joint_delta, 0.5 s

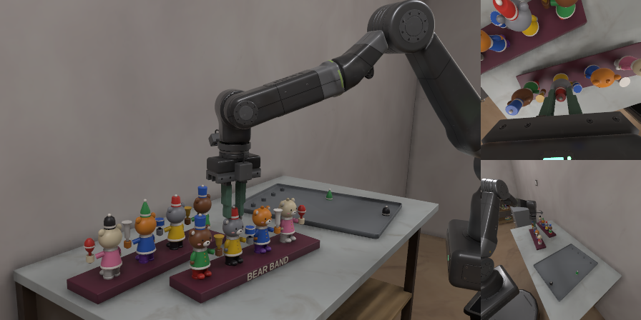R joints -35 54 56 0 71 67, 621 318 144, 0 0 -100, -53 -85 0, 21. Torso joints 441. Base. Camera 254 1192 458, 37 -91 -21, -93 -38 2

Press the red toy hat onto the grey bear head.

R500498500499503500512 B500500500
